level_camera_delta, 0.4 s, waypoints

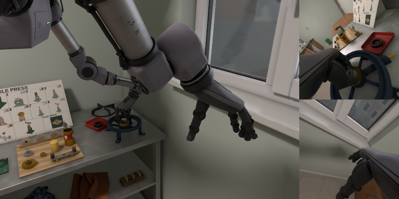R 146 262 446, 0 100 0, 98 0 21, 96, tips 15 -12 123, 26 105 124, 5 106 125, -16 106 122, -40 102 103. L -156 586 1170, 0 100 -1, 84 0 54, 25, tips 15 -27 124, 22 -66 125, 5 -69 126, -12 -42 56, -28 -40 51. Base. Camera 674, 0 37 93, 100 1 0

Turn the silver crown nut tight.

R500500500 L500499500501465500502t500500499i500499500m500499500r500501500l500500500 B500500500
